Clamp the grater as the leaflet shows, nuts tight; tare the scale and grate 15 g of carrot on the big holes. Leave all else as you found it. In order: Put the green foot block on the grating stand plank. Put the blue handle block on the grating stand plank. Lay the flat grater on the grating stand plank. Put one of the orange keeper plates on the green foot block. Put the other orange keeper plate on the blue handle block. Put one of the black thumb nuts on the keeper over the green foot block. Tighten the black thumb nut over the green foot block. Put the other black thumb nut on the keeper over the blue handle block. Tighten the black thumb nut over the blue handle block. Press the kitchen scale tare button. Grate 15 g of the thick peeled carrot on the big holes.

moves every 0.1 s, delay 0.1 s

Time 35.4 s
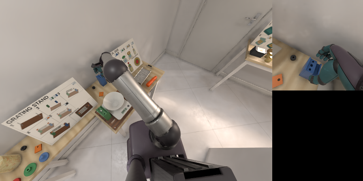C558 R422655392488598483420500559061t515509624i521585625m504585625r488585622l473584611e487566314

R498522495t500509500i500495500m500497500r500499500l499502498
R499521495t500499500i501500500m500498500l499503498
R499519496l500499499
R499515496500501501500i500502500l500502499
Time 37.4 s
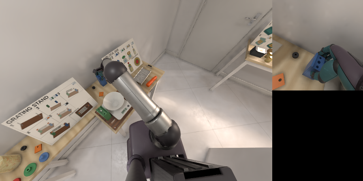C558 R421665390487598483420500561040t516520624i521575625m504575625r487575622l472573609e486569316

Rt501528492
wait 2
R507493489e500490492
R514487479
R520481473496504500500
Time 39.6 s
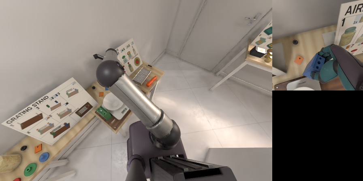C558 R444648375477578442480554582040t515520624i521575625m504575625r488575622l472571609e485558303

R522486498490523490500
R522487498491523489500
R522487499492523489500e494503494
R522487499493523488500e493504494
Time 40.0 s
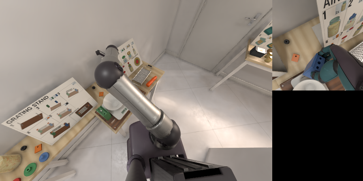C558 R450644375470575441506564577040t515520624i521575625m504575625r488575622l472571609e484557302

R522486499494523488500e493504494
R522486499495523488500e494504495
R521487499496522489500
R515490499497517492500
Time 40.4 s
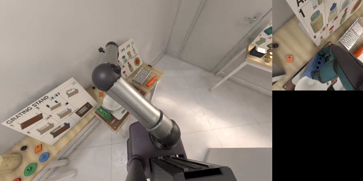C558 R457640375465575444536566566040t515520624i521575625m504575625r488575622l472571609e482558299

hold
Rt501528492i499484497m501490498
R503498499
hold
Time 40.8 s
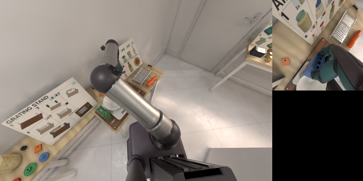C558 R460638375462576447547565560040t515520624i521575625m504575626r488575622l472571609e481558298

hold
R508495499499507496500
R514491499498514493500
R518488499498520490500
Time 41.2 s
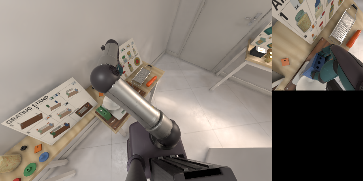C558 R460638375462576447548565559040t515520624i521575625m504575626r488575622l472571609e481558298

R520486499498522488500
R521486499499523487500
R521486499500523487500
R521486499501524487500t502528492m500490497r500496499
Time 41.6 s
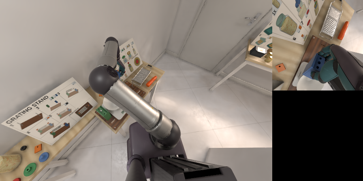C558 R466635375461580454567559546040t515520624i521575625m504575626r488575622l472571609e480559297

R521486499501524488500e491508495
R521486498502523488500e491508495
R520486498502523487500
R521486498503523487500
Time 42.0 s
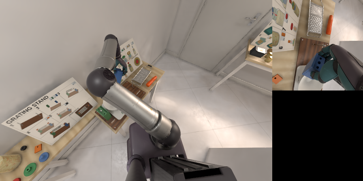C558 R472631376462586466583548527040t515520624i521575625m504575626r488575621l472571609e478561295

R521486498504523487500
R521486498505523487500
R520486498505523487500
R520486499505522487500
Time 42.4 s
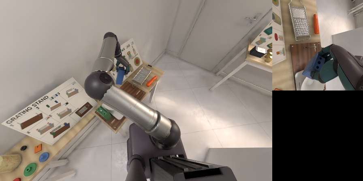C558 R479627376468593480594534504040t515520624i521575625m504575626r488575621l472571609e475563294

R520487499506522487500
R520487498507522487500
R520488498507522486500
R520488498508522486500
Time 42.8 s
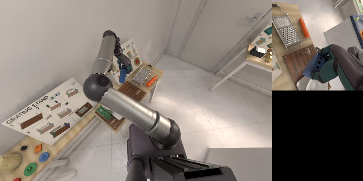C558 R485623376478597493596521483040t515520624i521575625m504575626r488575621l472571609e473566293

R520489499508522486500e491516502
R521490499509521487500e490517502
R521492498509521487500e490518502
R520497498510521487500e491518502
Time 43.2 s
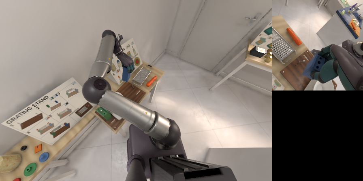C558 R491621377491599503593510465040t515520624i521575625m504575626r488575621l472571609e471569293

R518502498510520486500e491520503
R513506498509518488500e491521503
R508508499507514490500
R504506499504509494500
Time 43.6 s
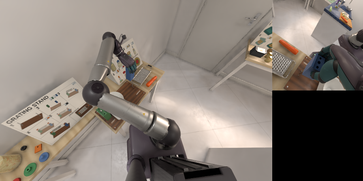C558 R497621377506599514584502446040t515520624i520575625m504575626r488575621l472571609e468575294

hold
R501501499501502499500
hold
hold
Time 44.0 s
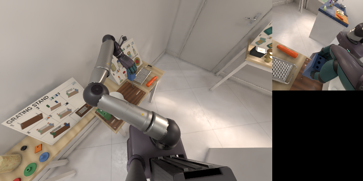C558 R498623377513598517580500440040t515520624i520575625m504575626r488575621l472571609e467579294

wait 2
R501501499500499501500
R501503499499498501500
R501505499499497501500
R501505499
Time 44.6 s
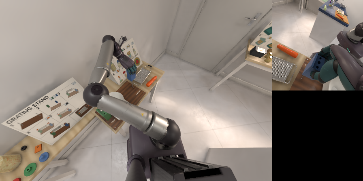C558 R497624377512598517580500440040t515520624i520575625m504575626r488575621l472571609e467579294

R501505499
R501505499
R501505499
R501505499t500528492i500483496m501490497r500497500
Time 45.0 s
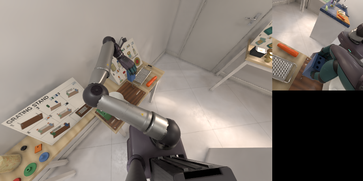C558 R497626377512598517581500442040t515520624i520575625m504575626r488575621l472571609e467579294

R501505499
hold
hold
hold
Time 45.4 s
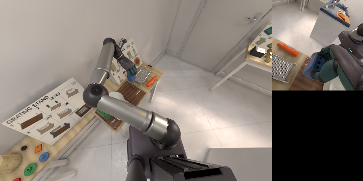C558 R497628377512598517581500442040t515520624i521575625m504575626r487575622l472571609e466580294

hold
R502508499
R502518499
R501531499
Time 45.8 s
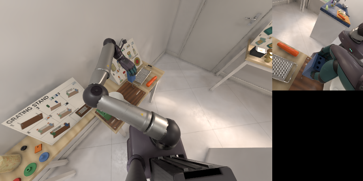C558 R497629377512598517581500442040t515520624i521575625m504575626r487575622l472571609e466580294

R501540499
R501545499
R501547499e493525503
R501547499
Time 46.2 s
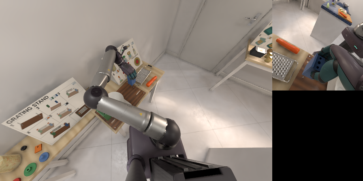C558 R498641377512598517582500442040t515520624i521575625m504575626r487575622l472571609e465584294

R501546499
R501541499
R502534499
R502526499
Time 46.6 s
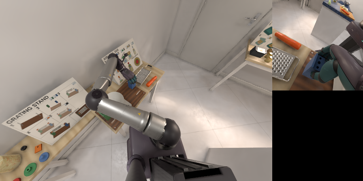C558 R497655377512598516581500442040t515520624i521575625m504575626r487575622l472571609e463592295

R502519499
R501513499
R501508499
R501504499
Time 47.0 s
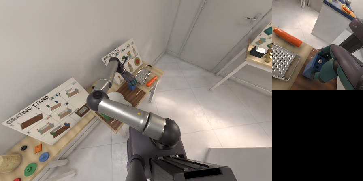C558 R498662377512598516581500442040t515520624i521575625m504575626r487575622l472571609e462595296

hold
hold
R501500499t501524494i499488498m500492498
Rt501518497i499495499m500494498
Rt500496502i500514499m500507499r500505500l499504500
